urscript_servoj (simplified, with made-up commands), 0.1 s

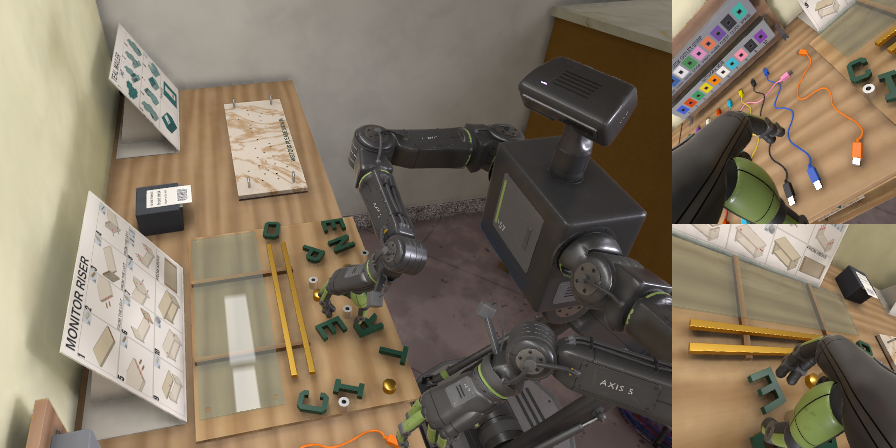R joints 99 1 -98 93 68 -104 125, 466 31 89, 0 1 -100, 82 -58 0, 45, tips 15 18 124, 23 78 125, 6 79 125, -10 40 65, -21 39 59. L joints 21 102 -11 129 82 -61 42, 388 349 158, -1 1 -100, -100 0 1, 96, tips 15 12 123, 23 -106 124, 6 -106 125, -10 -40 67, -22 -39 60. Torso joints 338. Base. Camera 658 768 984, -17 -74 -65, -98 21 1
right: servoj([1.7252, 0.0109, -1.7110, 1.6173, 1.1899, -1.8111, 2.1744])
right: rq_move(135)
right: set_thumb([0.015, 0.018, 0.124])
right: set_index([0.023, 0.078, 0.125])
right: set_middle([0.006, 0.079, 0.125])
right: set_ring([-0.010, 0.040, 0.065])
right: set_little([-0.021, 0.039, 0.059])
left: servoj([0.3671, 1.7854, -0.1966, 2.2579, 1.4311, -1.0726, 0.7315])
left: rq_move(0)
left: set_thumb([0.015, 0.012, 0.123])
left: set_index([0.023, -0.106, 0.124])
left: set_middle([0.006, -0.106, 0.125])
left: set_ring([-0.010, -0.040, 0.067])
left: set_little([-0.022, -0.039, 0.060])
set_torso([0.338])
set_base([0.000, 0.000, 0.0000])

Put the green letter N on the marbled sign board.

right: servoj([1.7999, 0.1245, -1.7860, 1.7531, 1.2955, -1.8058, 2.3149])
right: rq_move(114)
right: set_thumb([0.015, 0.013, 0.124])
right: set_index([0.023, 0.080, 0.125])
right: set_middle([0.006, 0.080, 0.125])
right: set_ring([-0.010, 0.040, 0.066])
left: servoj([0.3693, 1.7857, -0.1960, 2.2560, 1.4336, -1.0741, 0.7291])
left: set_ring([-0.010, -0.041, 0.066])
left: set_little([-0.021, -0.040, 0.061])
set_torso([0.337])
set_base([0.000, 0.000, 0.0002])
